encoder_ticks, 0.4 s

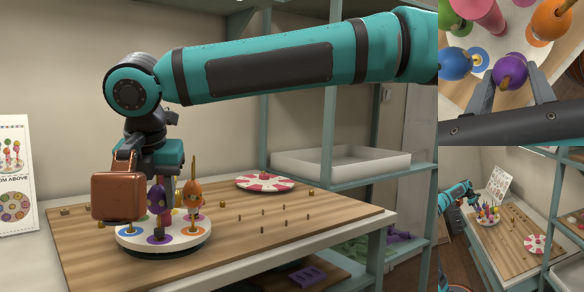R joints -72 3 96 -21 83 -85, 325 567 124, 32 -12 -94, -34 -94 1, 42. Base. Camera -261 583 318, 96 -22 -16, -22 -98 1
1227,2079,3137,1814,2993,1081,42,0,0,2048

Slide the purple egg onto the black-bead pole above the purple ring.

1228,2081,3173,1814,2955,1093,37,0,0,2048
